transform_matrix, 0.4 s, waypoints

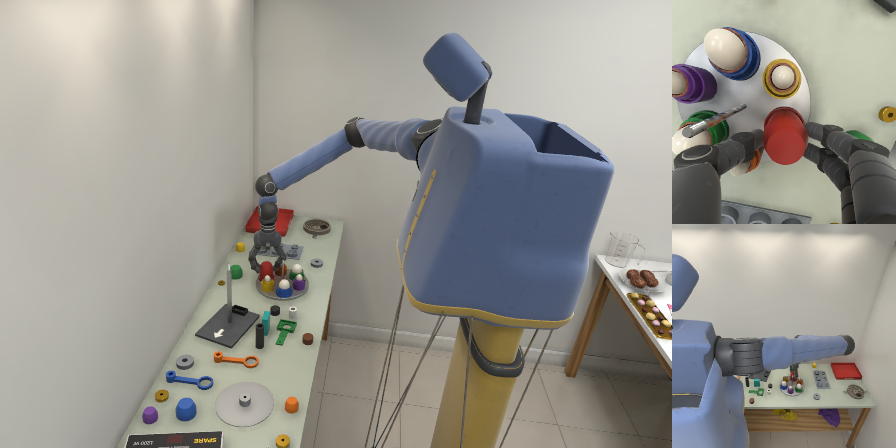R 621 -554 849, 0 0 -100, 100 9 0, 47, tips 0 -35 176, 15 35 177, -15 34 177. Base. Camera 406 1218 1979, -3 -89 -46, -100 -1 8
matrix: -0.087 0.996 0.004 0.621 0.996 0.087 0.000 -0.554 0.000 0.004 -1.000 0.849; gripper: 0.047; thumb: 0.000 -0.035 0.176; index: 0.015 0.035 0.177; middle: -0.015 0.034 0.177
base: 0.000 0.000 0.000

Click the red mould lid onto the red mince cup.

matrix: -0.088 0.996 0.002 0.621 0.996 0.088 -0.001 -0.554 -0.001 0.002 -1.000 0.846; gripper: 0.046; thumb: 0.000 -0.036 0.176; index: 0.015 0.036 0.177; middle: -0.015 0.035 0.177
